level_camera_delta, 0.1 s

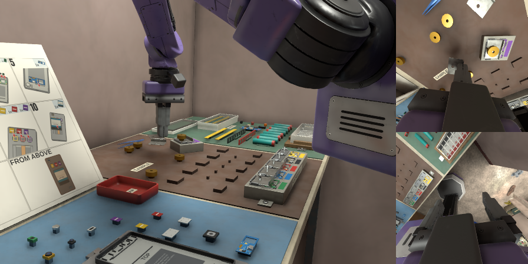R 437 -56 926, 0 100 0, 86 0 51, 94. L -81 186 859, 0 100 1, 95 0 30, 0. Base. Camera 252, 1 21 98, 100 -3 0

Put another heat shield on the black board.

R500500500 L559492485500518499499 B500500500
